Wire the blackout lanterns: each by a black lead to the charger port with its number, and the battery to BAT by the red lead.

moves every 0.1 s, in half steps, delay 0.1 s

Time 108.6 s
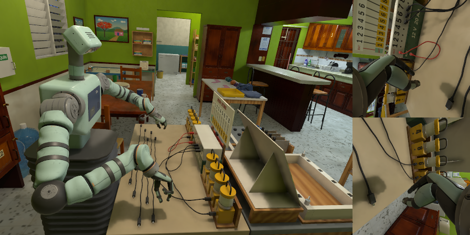C521 R494643396509588454595506530008t512524604i513554605m505536563e414611359 L481639550508591541401501517009t512475605i513445605m505463562e413602600

R462538497509534493500 L455562556500466502500
R476538498504522494500i500501500 L473552538502478500500
R490530499502512498500 L486536521502488500500
R496518500500504500500 L495520510
R498506500
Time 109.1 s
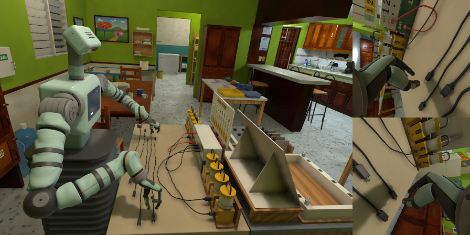C521 R487653396503591458600500507009t512524605i513554605m505536563e407618363 L472653562498591542400500494009t512476605i513445605m505463562e404606601

hold
hold
hold
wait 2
R500498500 L500498498
hold
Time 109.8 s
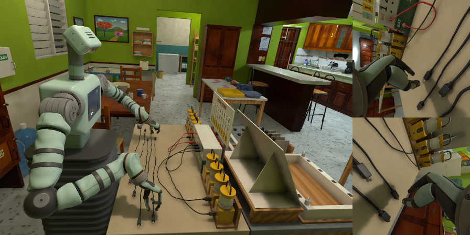C521 R487653396503590457600500508009t512524605i513554605m505536563e407618363 L472654562497591542400500494009t512476605i513445605m505463562e404606601

hold
hold
R498510500 L498508498500498500500
R498522502500498500500 L498520496
R498528502 L500528496500498500500
R500528500 L500528498
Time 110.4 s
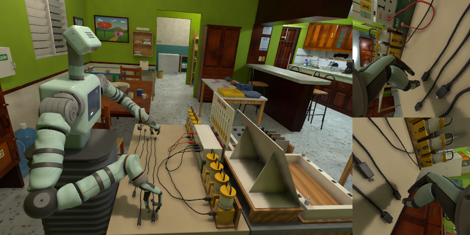C521 R487657396503590457600500508009t512524605i513554605m505536563e407618363 L472657561497591542400500493009t512476605i513445605m505463562e404609599

R498526500500498500500 L498524498e503504494
R498520500t500503500i500498500 L498520500t500496500i500503500
R498512500t500505500i500496500 L498512500t500494500i500505500
R498506500t500505500 L498506500
R498502500t500505500i500496500 Lt500495500i500505500
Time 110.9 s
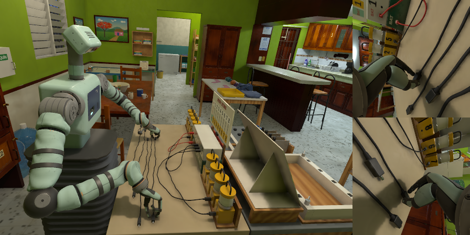C521 R487663396504590457600500509005t512527605i513552605m505536563e406619364 L472663561497591542400500492004t512472605i513448605m505463562e404610598

Rt500501500 Lt501497499i501503499
Rt501504499i501497499m500500499 Lt501493498i501507498m500500499
Rt501508497i501493497m500500498 Lt502490496i502510496m500500497
Rt501510496i501491496m500500497
Ri501491497 Lt501489496i502511496m500500497
